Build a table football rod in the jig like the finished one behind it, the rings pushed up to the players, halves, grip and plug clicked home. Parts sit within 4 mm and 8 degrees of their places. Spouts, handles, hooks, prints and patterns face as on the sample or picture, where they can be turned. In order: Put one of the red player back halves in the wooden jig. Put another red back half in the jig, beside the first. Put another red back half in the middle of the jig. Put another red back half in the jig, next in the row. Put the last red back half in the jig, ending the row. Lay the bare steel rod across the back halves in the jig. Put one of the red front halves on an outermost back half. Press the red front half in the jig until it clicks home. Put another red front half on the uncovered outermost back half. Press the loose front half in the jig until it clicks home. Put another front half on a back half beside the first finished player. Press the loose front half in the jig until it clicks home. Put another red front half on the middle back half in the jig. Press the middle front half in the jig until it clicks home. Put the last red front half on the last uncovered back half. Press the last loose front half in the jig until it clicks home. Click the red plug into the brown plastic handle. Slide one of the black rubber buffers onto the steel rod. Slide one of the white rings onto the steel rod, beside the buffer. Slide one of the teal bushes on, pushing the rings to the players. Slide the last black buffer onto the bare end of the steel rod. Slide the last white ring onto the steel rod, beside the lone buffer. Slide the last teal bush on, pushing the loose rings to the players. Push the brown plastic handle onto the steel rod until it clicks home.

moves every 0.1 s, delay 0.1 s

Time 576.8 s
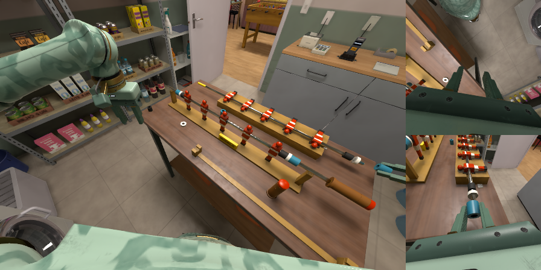C551 R658614303449551569565470570027e629574222 L441580330501600500400501503045e382540291 E507550

R496515512500500500500
R495509509
R494502507500500500500
R492500506
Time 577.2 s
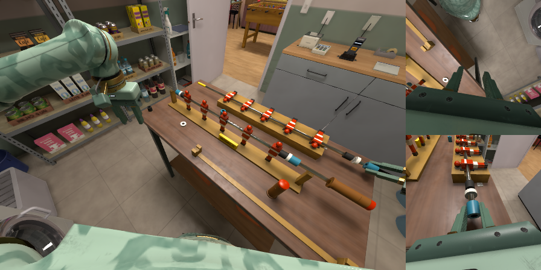C551 R657619307449551569565470570027e627577227 L441580329501600499400501503045e382540290 E507550

R492500507
R493500506
R495499504
R497499502
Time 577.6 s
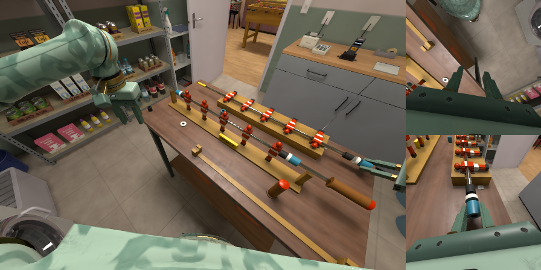C551 R654619310449551569565471570027e626578227 L441580329501600500400501503045e382540290 E507550

hold
hold
hold
R494499505
R488499510
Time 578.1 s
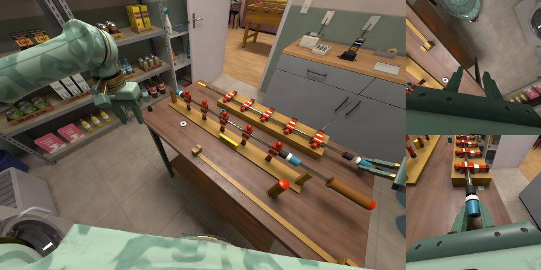C551 R653619310449551569565471570027e626578227 L441580329501600500400501503045e382540290 E507550

R482500515
R479500519
R475500522
R474499523
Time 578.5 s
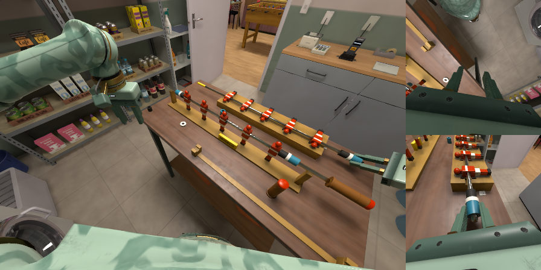C551 R647619316449551569565471570027e624581227 L441580330501600500400501503045e382540291 E507550

R474499523
R476500521
R480499517
R485499513
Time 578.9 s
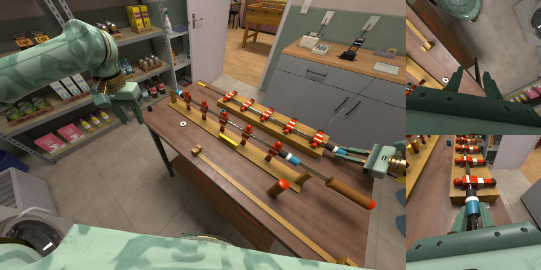C551 R638619325449552569565471570027e622583229 L441580330501600500400501503045e382540291 E507550

R489499510
R491499507
R491500507
hold
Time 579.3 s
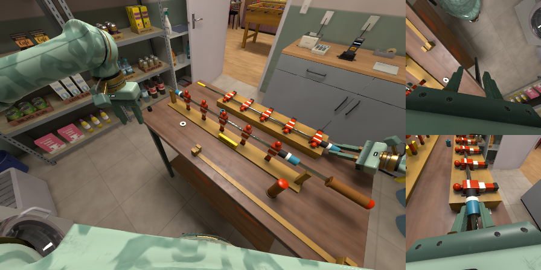C551 R634619328450552569565470570027e621584230 L441580330500600500400500503045e382540291 E507550

hold
R494500504
R496500502
R498500501
R498500501
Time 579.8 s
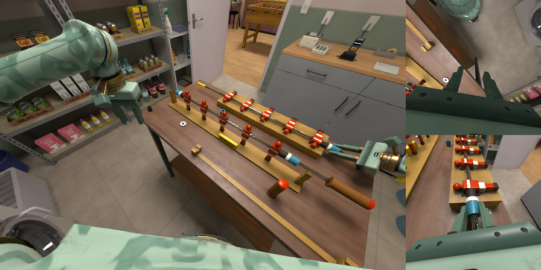C551 R635619327450552569565470570027e622584229 L441580330501600500400501503045e382540291 E507550

R498499501
R498499501501500501515
hold
hold
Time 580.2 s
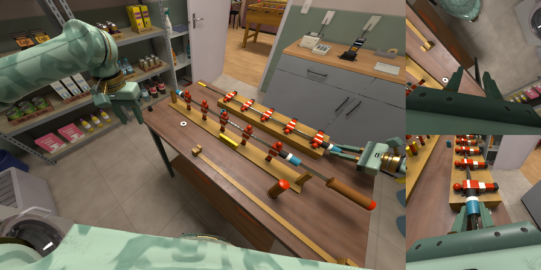C551 R635619327449551569565471570038e622584229 L441580330501600500400501503045e382540291 E507550

hold
hold
hold
hold
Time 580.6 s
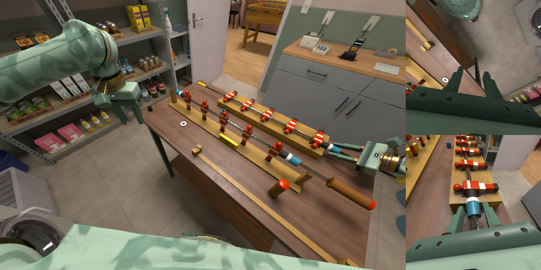C551 R635619327449551570566471569042e622584229 L441580330501600500400501503045e382540290 E507550

hold
R500500500
hold
hold
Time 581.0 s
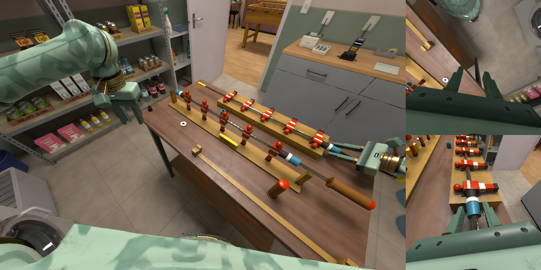C551 R635619327449551570566471569042e622585229 L441580330501600500400501503045e382540290 E507550

hold
hold
hold
hold
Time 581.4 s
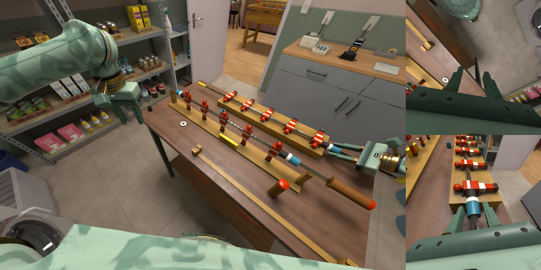C551 R635619327449551570566471570042e622585230 L441580329501600500400501503045e382540290 E507550

hold
hold
hold
R499491497
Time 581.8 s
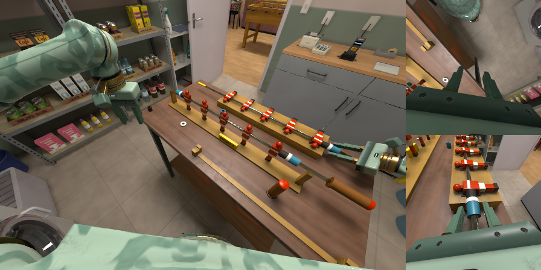C551 R635619327449551570566471570042e622585230 L441580329501600500400501503045e382540290 E507550

R498480494
R498467492
R498457493
R499452496
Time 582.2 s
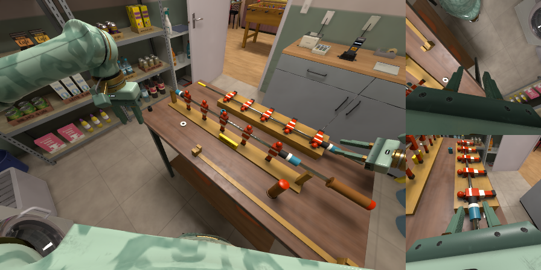C551 R634609325449551570566470569042e624582225 L441580330501600499400501503045e382540290 E507550

R499452499500499500500
R500460500
R500471500
R500485500
